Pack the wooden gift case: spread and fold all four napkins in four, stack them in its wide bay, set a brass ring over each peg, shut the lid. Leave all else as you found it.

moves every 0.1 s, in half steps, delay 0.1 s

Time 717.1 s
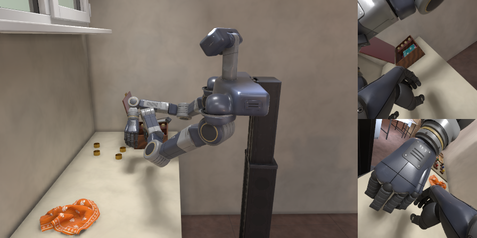C517 R440647608500600499503499400023t515528625i521565625m504566625r488566622l472568609e510607639 L465647609500600502503502400022t515472624i521435625m504434625r488434622l473433610e480617509

hold
hold
hold
R502498490498504501500t500496500i500505500m500505500r500505500l500505500 L502496483503496501500t500505500i500494500m500495500r500495500l500494500
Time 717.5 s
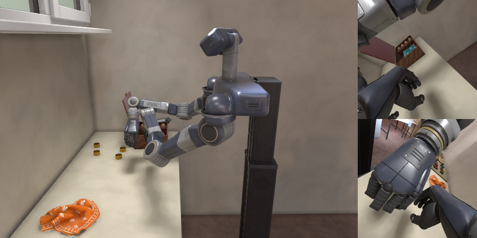C517 R440647608500600498503498400023t515528625i521565625m504566625r488566622l472568609e510607638 L465647609500600501503501400022t515472624i521435625m504434625r488434622l473433610e480617509

R500498482497506499500t500492500i500509500m500509500r500509500l500509500 L502494465504492500500t500509500i500491500m500491500r500491500l500491500
R499498473496510500500 L500494445507486501500
R498498467494514501500 L500494432510480502500
R497498461491518500500 L499494417510478502500
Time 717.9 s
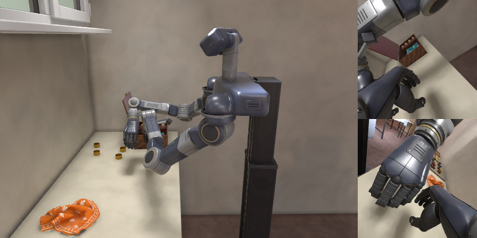C517 R439647603500600495496495400039t514520625i521574625m504574625r488575622l472577609e512610638 L465646599499600507513507401039t515480624i521426625m504426625r488425622l473424610e480625498

R495498457489518501500 L497494406512476501500
R494500455490518503500 L494494404513474502500
R494500455490520503500 L492496404511474503500
R494500455489520501500e510520493 L490498405509476504500
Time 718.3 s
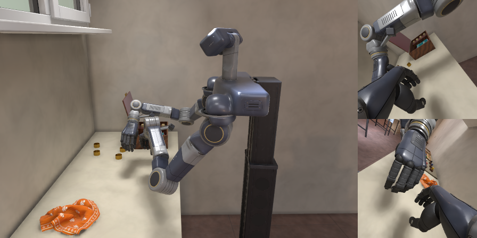C517 R438647593497599488482487403039t514520625i521574625m504574625r488575622l472577609e514616636 L463644579495599516532517407040t515481624i521426625m504426625r488425622l473424610e489638481

R493502456490518503500e510518493 L490498405509476504500
R492502455490518503500 L488500405510476506500
R492502455490518503500 L485500404510476506500
R492500455491516505500 L485500404507476505500
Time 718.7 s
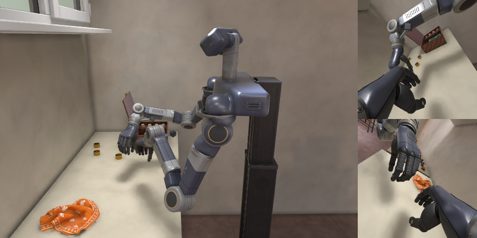C517 R436647583494598481469480407039t514520625i521574625m504574625r488575622l472577609e517621633 L460644559487597523547526416040t515481624i521426625m504426625r488425622l473424610e507648470

R491502457491516505500 L484502406507478505500
R491504457491516505500 L482504407507478505500
R491504457491514505500 L480504408508478507500
R489506458491514505500e506518486 L479506409506478508500
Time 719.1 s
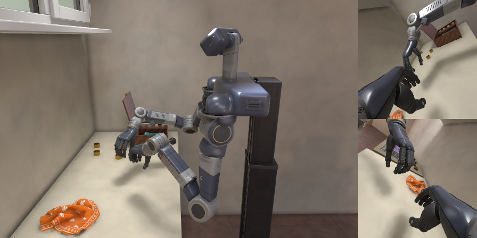C517 R433648574488596475459473413039t514520625i521574625m504574625r488575622l472577609e518626630 L456644539479594526560534427040t515481624i521426625m504426625r488425622l473424610e530652470

R490508460491514505500e506518486 L474510409506478506500
R489512463491512505500e507520483 L471512411506478506500
R489512463491512505500 L470514414506480506500
R487514464494512506500 L466518416504480507500
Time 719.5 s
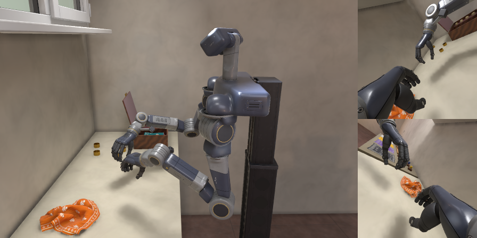C517 R430651566483594470452466420039t514520625i521574625m504574625r488575622l472577609e520630626 L449647520470592527569540439040t515481624i521426625m504426625r488425622l473424610e544652476

R487516464494512506500 L465520417504480507500
R487518464494510506500 L463520418505482504500
R486518462492510506500 L461522419505482504500
R485520460492512506500 L459524420504484507500
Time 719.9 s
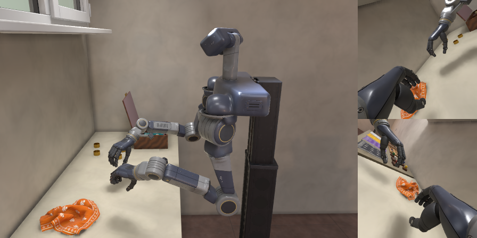C517 R426655558476591467447460426039t514520625i521574625m504574625r488575622l472577609e521635621 L440651502463589525575545451040t515481624i521426625m504426625r488425622l473424610e546652479

R483522459492512506500 L458526422502486508500
R480524454492512506500 L457528423504490507500
R478526450492512506500e493514474 L456530426504492507500
R475530445493512508500e489512472 L455536429505492509500
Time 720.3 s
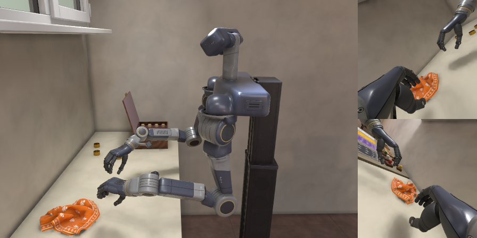C517 R422660548469588464442453433039t514520625i521574625m504574625r488575622l472577609e520639615 L430657485456587524576550459040t515481624i521426625m504426625r488425622l473424610e541652478

R471532445493512508500e485512467 L456540435504494507500
R470532448493510508500e482510466 L458540443503496505500
R473530453493508508500e482506471 L462538455501498506500
R481522465494508506500 L473530467501498506500
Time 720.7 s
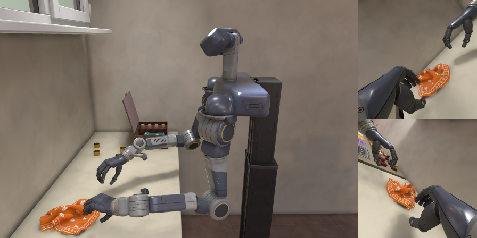C517 R415667536462584462440446440039t514520625i521574625m504574625r488575622l472577609e517641608 L421666472451584525575555462040t515481624i521426625m504426625r488425622l473424610e534653473

R488514477496506505500 L483520477
R496506488 L493508490
L499502498
hold
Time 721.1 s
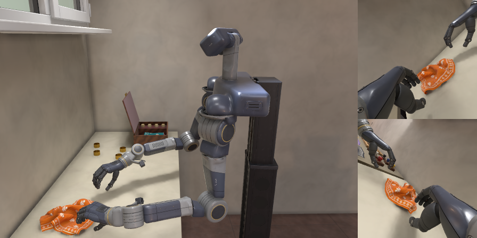C517 R413669533459583462440444443039t514520625i521574625m504574625r488575622l472577609e516641606 L418669469450583525574556463040t515481624i521426625m504426625r488425622l473424610e532653471

hold
R502498499
hold
L502498504
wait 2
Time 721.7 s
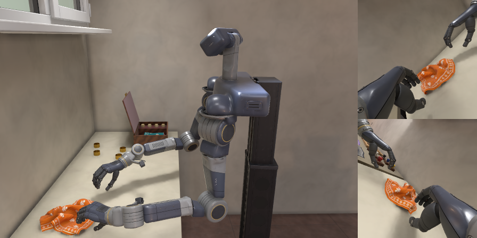C517 R413669533459583462440444443039t514520625i521574625m504574625r488575622l472577609e516641606 L418669470450583525574556463040t515481624i521426625m504426625r488425622l473424610e532653472

hold
R500500500 L501500502
L499502503501498502500
R499502498 L496504502501496502500
R498506496 L496504505500494500500
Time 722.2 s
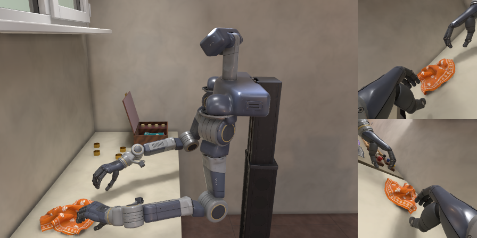C517 R412669533459583462440444443039t514520625i521574625m504574625r488575622l472577609e515641605 L417670470449583525574557464040t515481624i521426625m504426625r488425622l473424610e533653472

R497508495499500503500 L496506505501494502500
R497508495 L494508506501494502500
R496508493498500501500 L491508505501494502500
R494508494 L491508505501492502500
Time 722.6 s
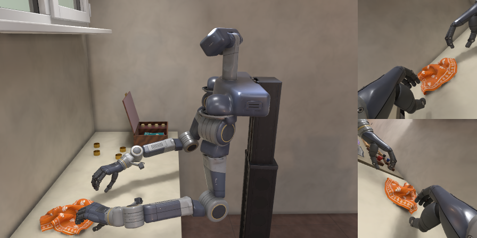C517 R411671531459582461440443443039t514520625i521574625m504574625r488575622l472577609e514641604 L416671471448582523575557467040t515481624i521426625m504426625r488425622l473424610e533653472

R494508492498500501500 L491510505501492502500
R494510492499500503500 L489510506501494502500
R493510490 L488508507501494502500
R491510491 L488508507499494503500
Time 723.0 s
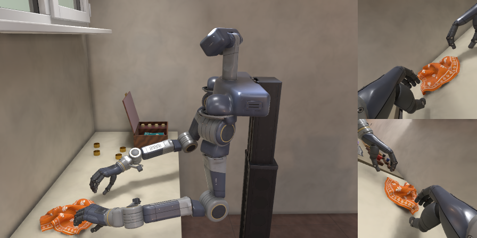C517 R409674530458582460441442444039t514520625i521574625m504574625r488575622l472577609e513641601 L413674472446581521576558472040t515481624i521426625m504426625r488425622l473424610e533653472

R490508490498500501500 L488510507
R490508490 L487510505500496500500
R492510489 L487508505
R492508489 L488508507
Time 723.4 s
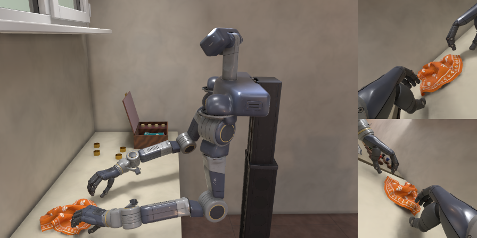C517 R406677527458581460441442444039t514520625i521574625m504574625r488575622l472577609e510641598 L409676473445581519577559474040t515481624i521426625m504426625r488425622l473424610e532653471

R492506489 L485506506
R492508489 L487506505
R489506488 L487506505
R489504488 L488506507
